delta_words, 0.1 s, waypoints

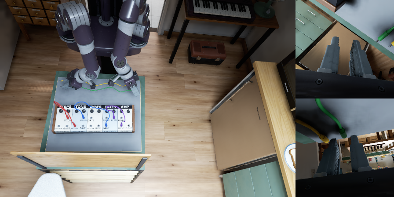R -306 1068 574, -72 69 -1, 1 -1 -100, 22. L 77 1001 522, 44 86 -27, -21 39 90, 22. Base. Camera 1111, 12 89 43, 99 -14 0

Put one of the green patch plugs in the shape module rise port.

R down 14 tipaway 0 L right 0 tipaway 0 B500500500
